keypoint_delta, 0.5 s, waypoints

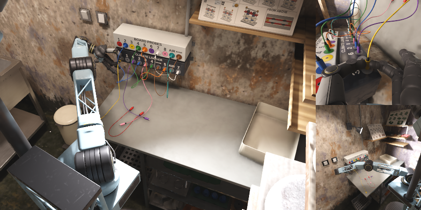R -260 1001 1383, 91 40 -12, -38 91 14, 5, tips 0 -17 156, 30 95 176, 0 11 159, -30 95 176. Base. Camera 1239, -1 72 70, 100 2 0

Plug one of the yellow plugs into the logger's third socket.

R501499505499504503503495502t500516491i500500500m500473481r500501500 B500500500
